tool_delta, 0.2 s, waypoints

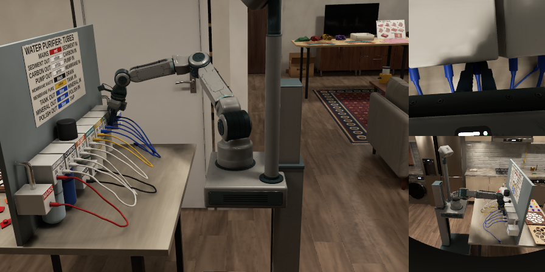R -455 571 1854, -33 94 4, 10 -1 100, 12. Base. Camera 768, -1 33 94, 100 4 0

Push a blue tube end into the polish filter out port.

R500500500500500500488 B500500500
